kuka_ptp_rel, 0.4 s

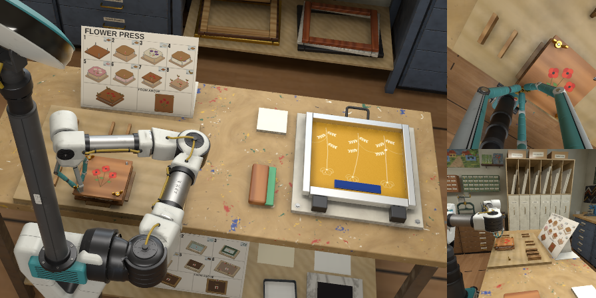R joints 90 13 -80 122 91 -99 -167, 404 106 81, 0 0 -100, 12 -99 0, 9, tips 0 -8 199, 10 7 199, -10 7 199. Torso joints 306. Base. Camera -651 -411 1695, 62 3 -78, 12 -99 6

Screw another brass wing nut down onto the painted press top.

PTP_REL {A1 -0.33, A2 0.13, A3 -0.33, A4 0.07, A5 -0.49, A6 0.19, A7 -0.11}
GRIP(0.0)
SET_thumb({thumb_x 1.0, thumb_y -0.1, thumb_z 0.0})
SET_index({index_x -0.1, index_y 1.4, index_z 0.0})
